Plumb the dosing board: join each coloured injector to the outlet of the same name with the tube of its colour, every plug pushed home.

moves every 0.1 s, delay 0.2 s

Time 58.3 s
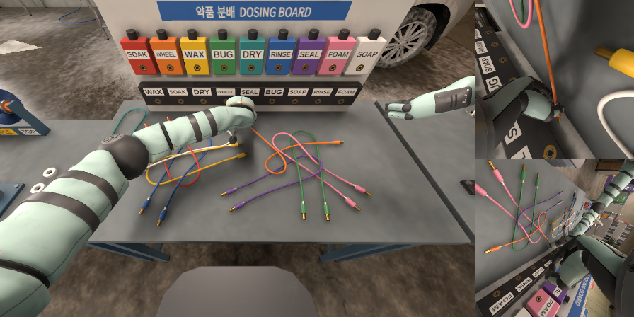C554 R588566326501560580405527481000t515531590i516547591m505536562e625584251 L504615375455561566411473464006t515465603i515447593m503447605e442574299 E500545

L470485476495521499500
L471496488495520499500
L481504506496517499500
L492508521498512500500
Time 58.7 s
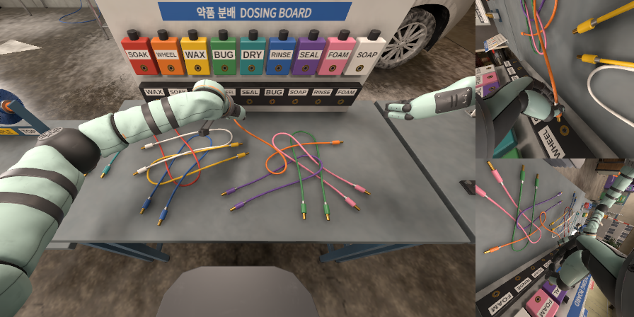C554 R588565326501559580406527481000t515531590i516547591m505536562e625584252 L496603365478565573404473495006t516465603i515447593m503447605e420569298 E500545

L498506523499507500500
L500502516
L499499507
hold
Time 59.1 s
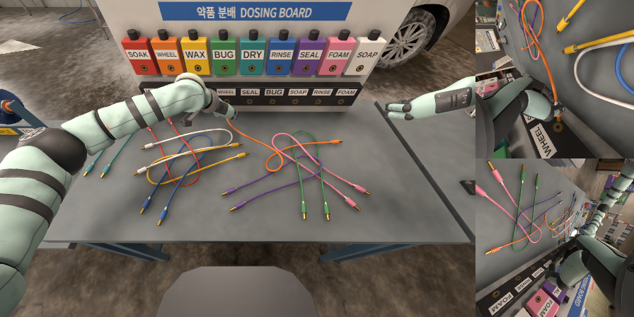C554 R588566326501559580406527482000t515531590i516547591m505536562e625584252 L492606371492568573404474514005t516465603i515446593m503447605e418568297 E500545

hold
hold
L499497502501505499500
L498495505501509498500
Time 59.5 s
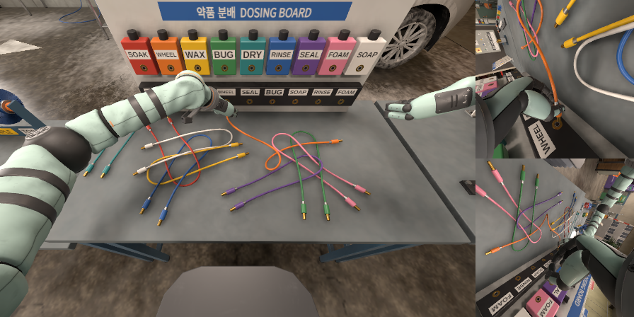C554 R588566326501559580406527482000t515531590i516547591m505536562e625584252 L492606373493568573405474515005t516465603i515446593m503447605e419568297 E500545

L498496505501506499500
L499498504500502500500
L499498503
L499498502
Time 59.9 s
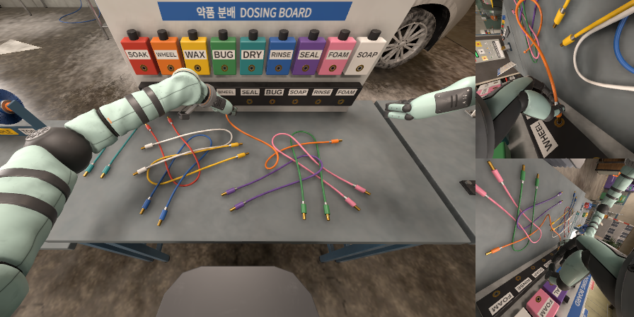C554 R588566326501559580406527481000t515531590i516547591m505536562e625584252 L491606375499567574406475522005t516465603i515446593m503447605e419568297 E500545

L499498503
L499498503
hold
hold
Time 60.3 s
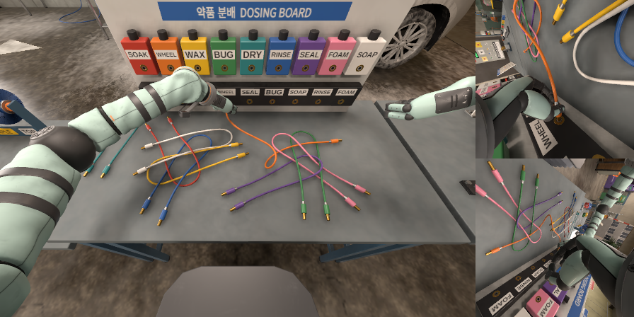C554 R588566326501559580406527482000t515531590i516547591m505536562e625584252 L491606377500567574406475523005t516465603i515446593m503447605e421568298 E500545

hold
hold
L499499502
L498499504
L498499506
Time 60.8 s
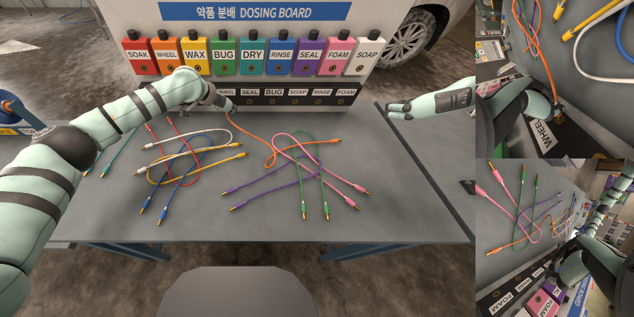C554 R588566327501559580406527482000t515531590i516547591m505536562e625584252 L491605377500567574406475523005t516464603i515446593m503447605e421568298 E500545

L497500507
L497500506
L496500507
L495501508
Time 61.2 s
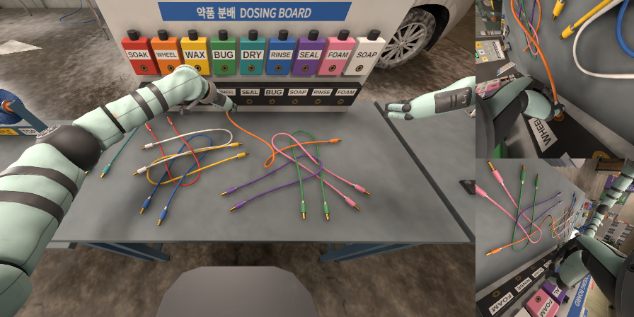C554 R588566327501559580406527482000t515531590i516547591m505536562e625584252 L491606380500568574406475523005t517464603i515446593m503447605e423568299 E500545

L495502510i500507499
L495502512
L495502510t499475485
Lt498474485
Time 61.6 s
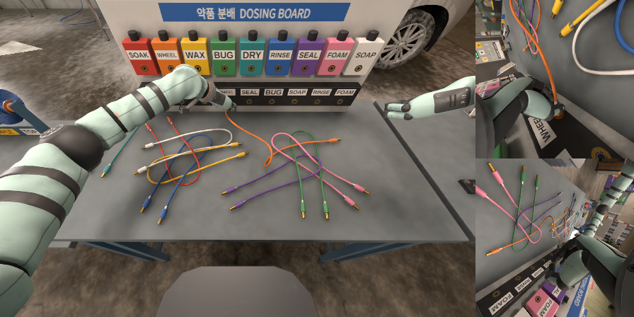C554 R588566327501559581405527482000t515531590i516547591m505536562e625584253 L491606382501567574406475523005t517463603i516445592m503446605e424569300 E500545

Lt497475484
Lt496475484
hold
hold
L496501505
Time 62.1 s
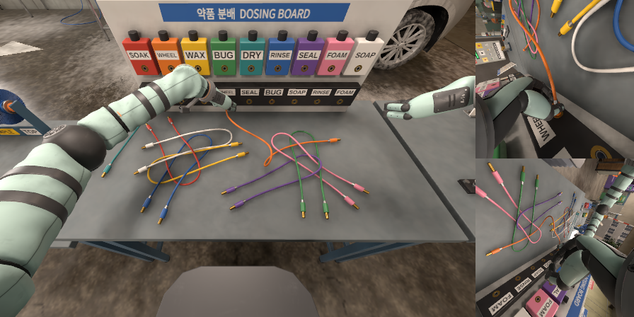C554 R588566327501559581406527482000t515531590i516547591m505536562e625584254 L491606383501567574406475524005t516462602i515444592m503446605e425569301 E500545

L497500501
L497500498
L498499496e495496499
L498499496t501476485
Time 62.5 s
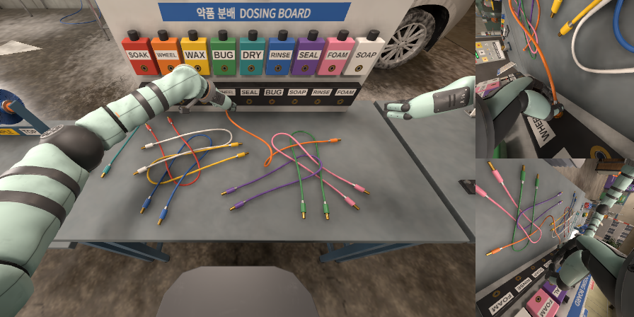C554 R588566327501559580405527482000t515531590i516547591m505536562e625584253 L491606382501567574406475523005t515462602i515444592m503445605e424569300 E500545

Li501507499
hold
Li501506499
Lt499492495i500501500m500501500
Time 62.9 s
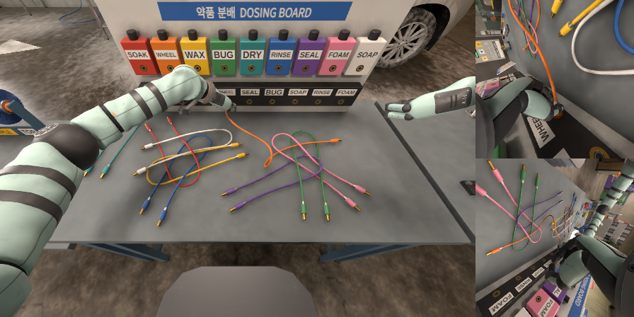C554 R588566326501559580406527481000t515531590i516547591m505536562e625584252 L491606380500567574406475523005t515462602i515444593m503445606e422567298 E500545

Lt498520501
Lt500522500i500501500m500501500
Lt502522500
Lt501513500
Lt499505500
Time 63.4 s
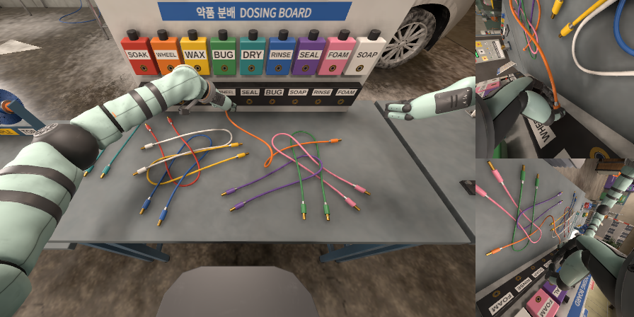C554 R588566326501559580406527482000t515531590i516547591m505536562e625584252 L491606380500567574406475523014t514470603i515444594m503444606e422567299 E500545

L498499498t498500501
Lt499498501
hold
Lt500498500
